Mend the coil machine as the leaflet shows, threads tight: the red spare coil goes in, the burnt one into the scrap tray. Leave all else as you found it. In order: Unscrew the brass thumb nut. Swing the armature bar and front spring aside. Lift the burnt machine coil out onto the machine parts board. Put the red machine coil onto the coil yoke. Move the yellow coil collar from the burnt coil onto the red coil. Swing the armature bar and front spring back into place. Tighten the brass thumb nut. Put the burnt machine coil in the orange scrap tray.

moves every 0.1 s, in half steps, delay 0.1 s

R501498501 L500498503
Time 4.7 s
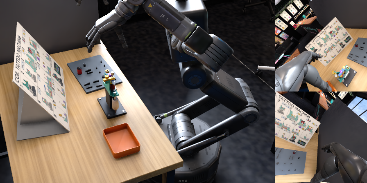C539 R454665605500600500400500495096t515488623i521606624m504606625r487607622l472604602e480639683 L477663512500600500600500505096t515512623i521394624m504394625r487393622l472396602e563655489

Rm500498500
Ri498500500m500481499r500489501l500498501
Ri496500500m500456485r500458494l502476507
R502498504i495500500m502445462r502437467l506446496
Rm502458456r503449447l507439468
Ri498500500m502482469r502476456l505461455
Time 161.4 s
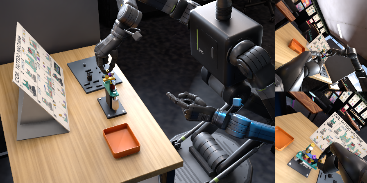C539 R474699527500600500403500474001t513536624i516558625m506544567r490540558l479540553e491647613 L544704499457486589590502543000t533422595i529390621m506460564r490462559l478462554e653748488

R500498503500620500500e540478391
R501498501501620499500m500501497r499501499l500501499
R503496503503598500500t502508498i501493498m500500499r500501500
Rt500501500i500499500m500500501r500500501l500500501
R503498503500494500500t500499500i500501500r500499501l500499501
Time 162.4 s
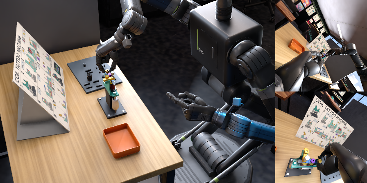C539 R474699527500600501400500494006t514532624i516562625m507544565r490541557l478540552e494645606 L544704499458487590590502543000t533422595i529390621m506460564r490462559l478462554e653748488

R501500501499380499500t501499500m500500502r500500502l501500502
R499498501497382500500r500501504l500500503
R499498501497384500500m500498505r500500505l500499503e473562565
R499498501497388500500l500500502
R499498501497400500500t501503500i500496500m500500506r500499505l501499504
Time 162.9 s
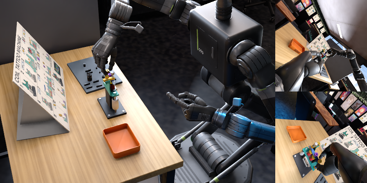C539 R474699527500600501455501411007t514531624i516563626m507543570r490541562l478539556e485659627 L544704499457486589590501543000t533422595i529390621m506460564r490462559l478462554e653748488

R499496501499438499500t500504500i500495500l501500504
R499498501499486499500
R501498501499542499500t500501500i500498499
R503498503500582500500t501506498i501493497m500500499r500500499l500500499e520444493
R501498501500608500500t502512496i502488495m500500497r500500497l500500497
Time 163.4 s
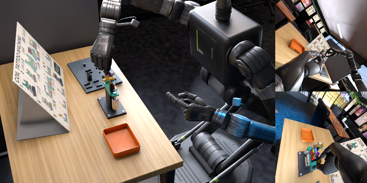C539 R474699527500600500457501410003t515534624i516559625m507544574r491540566l479539559e485660628 L544704499457486589590502543000t533422595i529390621m506460564r490462559l478462554e653748488

R501498501500618500500t501512496i502487495
R501498501499620501500m500500497r500500497l501500497e532436426
R501496501501620501500t502511497i502487496m500500497r500500497l501501498
R500496503501620501500m500500497l501501498
R500498503501620501500m500500497r499500497l500500498e539474392
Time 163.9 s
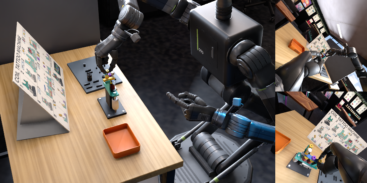C539 R473699527501600500403501474001t514535624i516558625m507544569r491540561l479540555e491648616 L544704499458486590590502543000t533422595i529390621m506460564r490462559l478462554e653747488

R502498504501620501500
R503496503500616500500t504512496m500500497r500501497l500500498
R503496503501580499500
R504498501501538499500
Rm500500497r499501498l500501499
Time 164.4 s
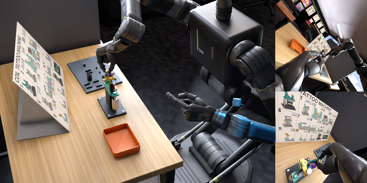C539 R473699527500600500416500554001t514535624i516558625m507544565r491541558l479540553e498646593 L544704499457486589590502543000t533422595i529390621m506460564r490462559l478462554e653748488

hold
R503498503500500500500
Rt502511496m500501499r500502499l500501499
hold
R503496503500498500500t501506498i501493497r500501500
R503496503500494500500t500501500i500499500m500499500r500499500l500499501e503492506
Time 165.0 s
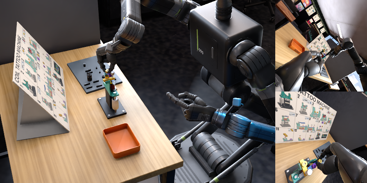C539 R473699527500600500417500555002t515535624i516558625m507545562r490543556l478542551e499646592 L544704499457486589590502543000t533422595i529390621m506460564r490462559l478462554e653748488

R503498503500476500500t500499500i500501500e498490517
R502498504501442499500t500498500i500501500r500499500
R502498504501414499500t500498500i500501500
R500496506499400499500t500497500i500501499e469500591
R500498503497398500500t500498500
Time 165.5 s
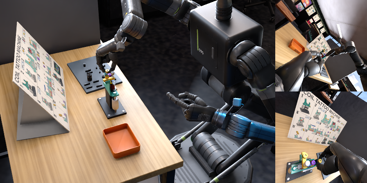C539 R474699527500600501402500519005t515533624i516561626m507544562r490541556l478541552e496645600 L544704499457486589590502543000t533422595i529390621m506460564r490462559l478462554e653748488

R500498503499396499500t501500500
R501500501500396500500t501500500i499501500m500500502r500499502l501500502e471530588
R500498503500398500500t500500501m500499505
R500498503497398500500t500499500
R500498503499398499500i500501500m499500507r500501504l500500502
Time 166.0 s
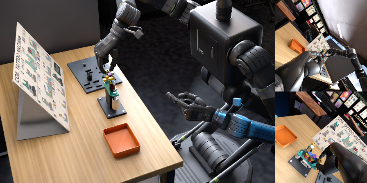C539 R474699527500600501427500432007t515531624i515563625m507543566r490540558l478541554e488653624 L544704499457486589590502543000t533422595i529390621m506460564r490462559l478462554e653748488

R497500503499414499500t500499500r500500504
R497498503499450499500m499500505l501498503
R499498501m500500502r500500502l501498503
Rm500500502r500500502l501499503
Rt500504500i500496500m500501502r500500504l500500503
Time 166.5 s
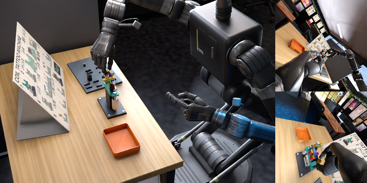C539 R473699527500600500458500409008t515530624i515564625m506543572r490541563l479539557e485660628 L544704499457486589590502543000t533422595i529390621m506460564r490462559l478462554e653748488

hold
Rt500504500
Rt500501500
Rt500507498i501493498m500500499r500500498l500500499
Rt501513496i502487496m500500497r500500497l501500497
Rt501516494i502485494
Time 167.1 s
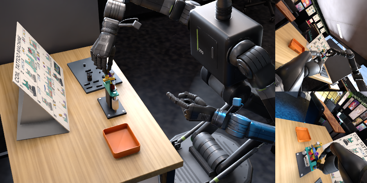C539 R473699527500600500458500409002t515535624i516559625m506544573r490540565l479539559e485660628 L544704499457486589590502543000t533422595i529390621m506460564r490462559l478462554e653748488

Rm500500497r500500497l501501497
R501498501500514500500t501516495i502485495m500500497r500500497l501500497e506484497
R501498501500544500500m500500497
R501498501500572500500m500500497r500500497l500500498
R501500501500586500500
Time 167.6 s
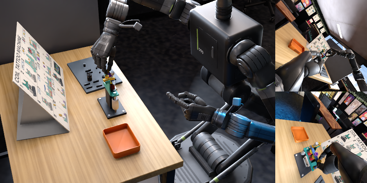C539 R474699527501600500443500418001t514536624i516558625m506544569r490540561l480539555e486657627 L544704499458486590590502543000t533422595i529390621m506460564r490462559l478462554e653747489

R500498503500590500500t503514495i502486495m500500497r500500497l500500498e526448448
R500500503501592501500t503513495i502488495m500500497l500501498
R500500503501590501500t504512496i502489496m500500497r499501498
R500498503500590500500t503511496m500500497l500501499
R500498503500588500500t503514495i502486495m500501498l500501499e529480418
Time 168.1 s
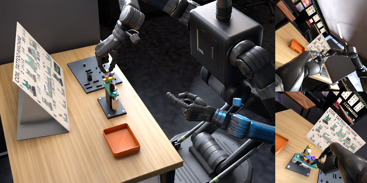C539 R474699527500600500403500477001t514536624i516558625m506544565r490541557l479540552e492647615 L544704499457486589590502543000t533422595i529390621m506460564r490462559l478462554e653748488

R500498503500590500500t503515495r500501499
R501498501501574501500l500501499
R501498501500544500500r500501499
Rr500501499
Ri503485494
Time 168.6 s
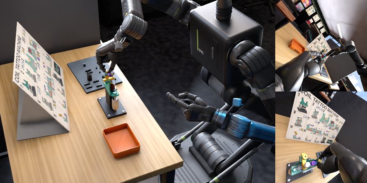C539 R473699527500600500405500532001t515536624i516559625m506545563r490542556l478542551e497645599 L544704499457486589590502543000t533422595i529390621m506460564r490462559l478462554e653748488

hold
hold
R501498501500496500500t502512496i501488496
R500498503500486500500t501505499i500495499
R500498503500454500500t500499500i500501500e489496539
R500500503500420500500t500499500
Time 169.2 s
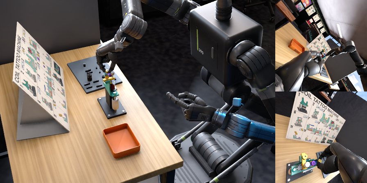C539 R473699527500600500404500527002t515535624i516559625m506545563r490542556l478542551e496645601 L544704499457486589590502543000t533422595i529390621m506460564r490462559l478462554e653748488

R502500504500396500500t500498500i500501500
R502500504499390499500t500498500i500501500e465530595
R500498503499390499500
R500498503499392499500e471546582
R500498503497390500500
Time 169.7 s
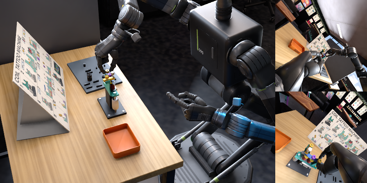C539 R474699527500600501411501454006t515533624i516561625m506545563r490542556l478542551e490649618 L544704499457487590590502543000t533422595i529390621m506460564r490462559l478462554e653748488

R500498503497396500500
R497498503497430500500
R499498501497468500500m500500501r500500501l500500501
Rt500499500i499501500m500498504r500500503l500498504
R501498501t500502500i499498500m500498511r500498510l501497509
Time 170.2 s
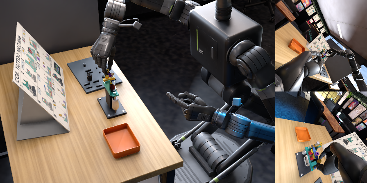C539 R473699527500600500458500409006t515532624i516562625m506545563r490542556l478542551e485660628 L544704499457486589590502543000t533422595i529390621m506460564r490462559l478462554e653748488

Ri500497499l501498507
Rt501508498i501492498m500500505r500499504l501500503
Rt500501500i500499500m500501502r500500502l500500501
Rt501506499i501495499m499500500r499500500
Rt501511496i502488496m500500497r500500498l500500498
R500498503500506500500t502516494i503484494
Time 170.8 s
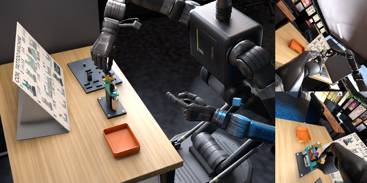C539 R474699527500600500458500409002t515534624i516559625m506543573r490540565l478539559e485660628 L544704499457486589590502543000t533422595i529390621m506460564r490462559l478462554e653748488

R500498503500532500500m500500497r500500497l501501497e510474492
R501498501500562500500t501516495i502485494m500500497r500500497l501501498
R501498501500584500500m500500497l501501498
R501498501500590500500t502515495m500500497r500500497l500500498e523450448
R500498503500590500500m500500497l500500498
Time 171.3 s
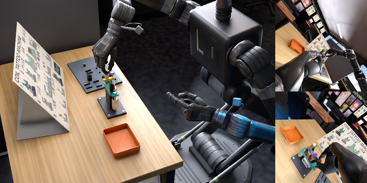C539 R474699527500600500426500433000t514536624i516558625m506544568r490540561l479540555e487654625 L544704499457486589590502543000t533422595i529390621m506460564r490462559l478462554e653748488

R500498503500588500500m500500497r500501497l500500498
R500498503500590500500e529466424
R500498503500590500500m500501497r500501498l500501498
R500498503501590499500
R500498503501584499500
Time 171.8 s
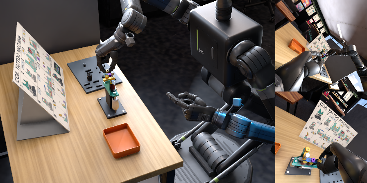C539 R473699527500600499400500508001t515535624i516558625m507545563r490541557l478541552e495645605 L544704499457486589590502543000t533422595i529390621m506460564r490462559l478462554e653748488

R503498503501556501500r500501499l500501499e520496445
R503498503501526501500
hold
hold
R502498504
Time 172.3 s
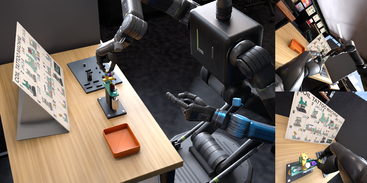C539 R473699527500600500406500533001t514535624i516558625m507545563r490542556l478542551e497644598 L544704499458486590590502543000t533422595i529390621m506460564r490462559l478462554e653747488

hold
hold
R502498504500494500500t502508498i501492498
R502498504499484499500t500499500i500499500
R502498504499452499500i500501500
R500498503499418499500t500498500i500501500e475504575
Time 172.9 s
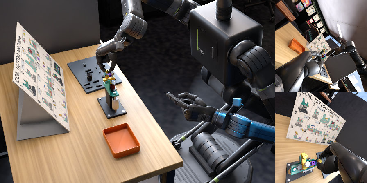C539 R473699527500600500402500522003t514534624i516560625m507545563r490542556l478542551e496644601 L544704499457486589590502543000t533422595i529390621m506460564r490462559l478462554e653747488

R502498504500396500500t500498500i500502500
R502498504499390501500
R501498501499390501500i500501499e467540589
R500498500499388499500
R500496500499388499500e473554568
